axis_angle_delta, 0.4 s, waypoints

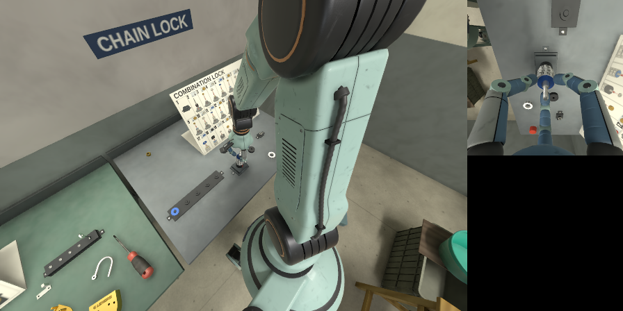R 288 -147 110, -1 0 -100, 87 -49 -1, 30, tips 0 -23 147, 20 12 147, -20 12 147. Base. Camera 24 158 672, 41 -41 -82, -71 -71 0

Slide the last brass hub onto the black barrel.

position: 0.6 0.4 5.0; rotation: -0.02 -0.11 0.99 1.0; gripper: 3.2; thumb: 0.0 -0.1 0.0; index: 0.0 0.0 0.0; middle: -0.1 0.0 0.0
base: 0.0 0.0 0.0
